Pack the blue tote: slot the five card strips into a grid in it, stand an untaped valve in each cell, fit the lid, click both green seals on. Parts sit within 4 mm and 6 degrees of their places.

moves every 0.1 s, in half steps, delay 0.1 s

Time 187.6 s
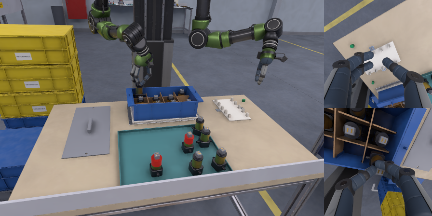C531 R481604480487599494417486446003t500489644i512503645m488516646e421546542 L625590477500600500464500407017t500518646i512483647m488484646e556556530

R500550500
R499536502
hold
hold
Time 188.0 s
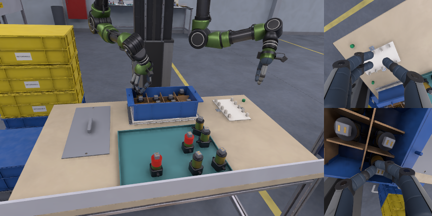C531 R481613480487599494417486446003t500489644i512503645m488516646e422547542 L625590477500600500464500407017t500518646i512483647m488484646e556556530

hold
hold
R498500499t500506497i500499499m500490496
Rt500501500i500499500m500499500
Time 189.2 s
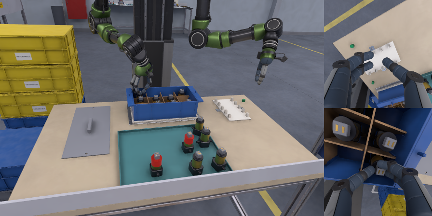C531 R481614480487599494417486446011t500486644i512507645m488520647e422547542 L625590477500600500464500407017t500518646i512483647m488484646e556556530

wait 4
R500502500
hold
hold
hold
R501478498500502500500m500500499
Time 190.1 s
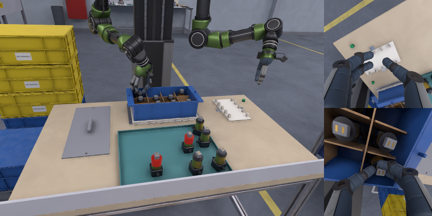C531 R481614480487599494417486446011t500486644i512507645m488520647e422547542 L625590477500600500464500407017t500518646i512483647m488484646e556556530

R506456487500506500500
R525448453501518498500
R546454415501532498500t500499500i500504500m500499500
R563470382501544496500t500498501i500508501m500497500
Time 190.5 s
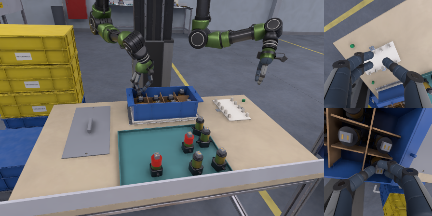C531 R484608474487599495413486452011t500486644i512508645m488520646e426549538 L625590477500600500464500407017t500518646i512483647m488484646e556556530

R572482364501552496500t500497501i500508501
R574490356501554496500t500497501i500506501
R574492356499554496500
R574494356499554496500i500502501m500499501
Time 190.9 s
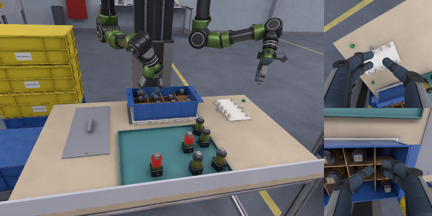C531 R496606452488599500403488478017t500483645i512516646m488517646e439555521 L625591477500600500464500407017t500518646i512483647m488484646e556556530

R573494358499554496500
R575494359497554495500
R575492359497554495500
R575492359497554495500
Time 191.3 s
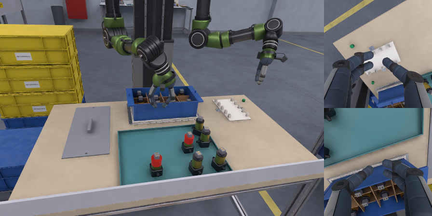C531 R506605432490599502401490504017t500482645i512517647m488517647e448556507 L625590477500600500464500407017t500518646i512483647m488484646e556556530

R573492358497554495500
R573494358497554495500
R573494358495552497500
R573494358495552497500
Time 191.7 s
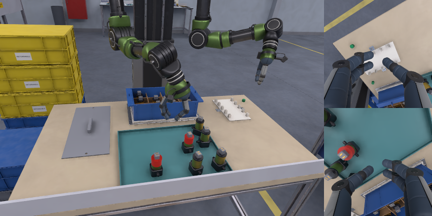C531 R518604409493600505406492533017t500482645i512517647m488517647e459552489 L625591477500600500464500407017t500518646i512483647m488484646e556556530

R575494359495552497500
R573496360495554497500
R571500368495552497500
R558510391495542497500
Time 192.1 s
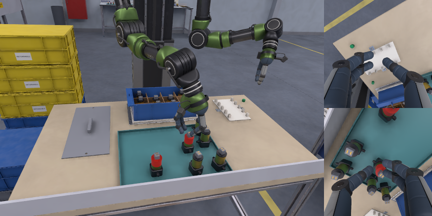C531 R532604384496600505422494562017t500482645i512517647m488517647e474539465 L625591477500600500464500407017t500518646i512483647m488484646e556556530

R542518420495530497500
R522518456496518499500
R507512481
hold
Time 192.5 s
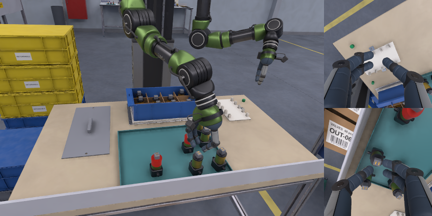C531 R538607373497600504431495572017t500482645i512517647m488517647e481529455 L626591477500600500464500407017t500518646i512483647m488484646e556556530

hold
hold
hold
R500510500501496498500t500496501i500503500m500504500
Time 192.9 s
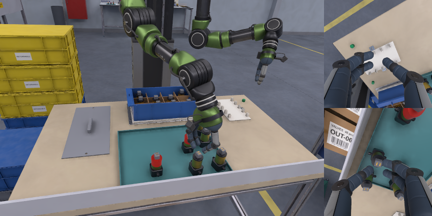C531 R538607373497600503431496573017t500482645i512517647m488517647e481529455 L625590477500600500464500407017t500518646i512483647m488484646e556556530

R500520500501492498500
R499530502501490498500t500497500i500503500
R497534503
R497532503
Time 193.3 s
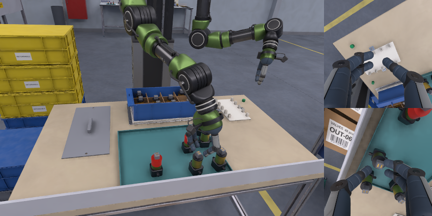C531 R538611373498600504428496570024t500479646i512520647m488520647e482527453 L625591477500600500464500407017t500518646i512483647m488484646e556556530

R497526503
hold
hold
hold
